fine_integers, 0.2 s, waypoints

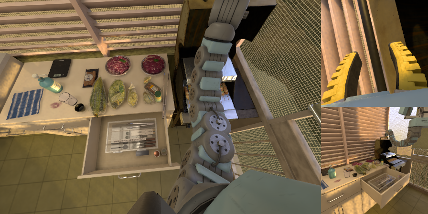R 435 -768 1376, 17 -89 -41, -35 34 -87, 51. Base. Camera 257 -42 1620, 24 -27 -93, -75 -67 0
43530,-76847,137582,6170,-25237,16708,5147,0,0,0

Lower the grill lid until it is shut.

43559,-76813,137598,6204,-25192,16756,5074,4,12,0
